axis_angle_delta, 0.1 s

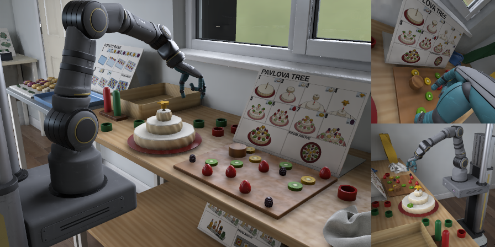R 501 36 214, 0 1 -100, 61 -79 0, 33, tips 12 8 104, 12 70 106, 5 37 62. Base. Camera -300 -832 515, 63 71 -32, 75 -67 -1

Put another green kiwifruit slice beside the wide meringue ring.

position: -2.3 -6.2 -1.7; rotation: -0.17 0.06 -0.98 3.1; gripper: 3.3; thumb: 0.0 0.0 0.0; index: 0.0 0.0 0.0; middle: 0.0 0.0 0.0
base: 0.0 0.0 0.0
